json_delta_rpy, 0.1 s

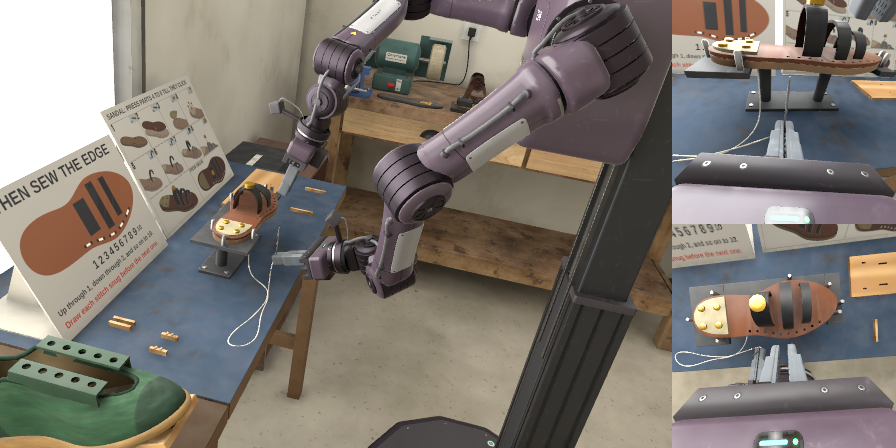R 541 -8 170, 31 0 -95, 0 -100 0, 10. L 520 58 37, 93 -12 -34, -13 -99 0, 1. Base. Camera 269 1064 646, 13 -89 -44, -97 -21 14

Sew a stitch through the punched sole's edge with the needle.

{"left": {"position": {"x": 8.6, "y": -1.0, "z": -4.4}, "grip": 0.00}}
